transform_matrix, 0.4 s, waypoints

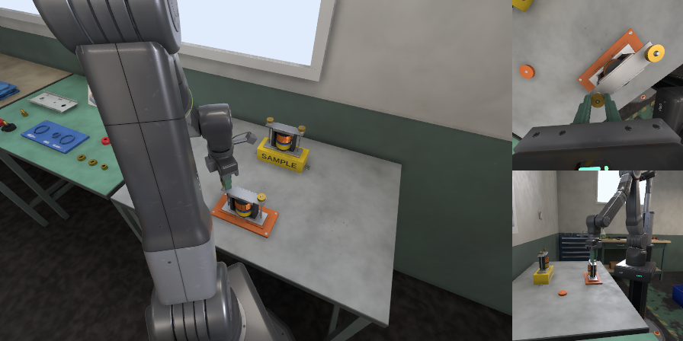R 379 -175 938, 0 0 -100, -100 -2 0, 23. Base. Head -27 47. Camera -98 -37 1508, 61 -31 -73, -45 -89 0
matrix: 0.016 -1.000 -0.004 0.379 -1.000 -0.016 -0.001 -0.175 0.001 0.004 -1.000 0.938; gripper: 0.023
base: 0.000 0.000 0.000
head: -0.470 0.815

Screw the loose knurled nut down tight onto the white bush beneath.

matrix: -0.765 -0.644 -0.005 0.380 -0.644 0.765 0.003 -0.175 0.002 0.005 -1.000 0.938; gripper: 0.000
head: -0.467 0.814
